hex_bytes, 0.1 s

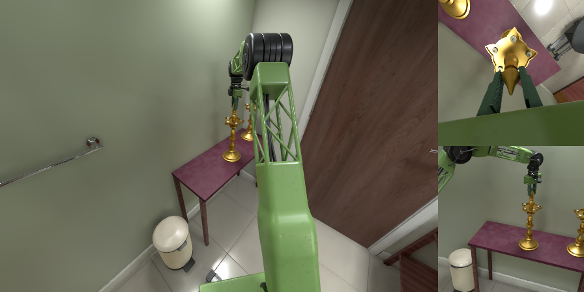R 103 394 983, 0 100 0, 29 0 -96, 31. Base. Head -9 35. Camera 1504, 0 58 81, 100 0 0

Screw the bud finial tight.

8008008008008008009B4800800800800800
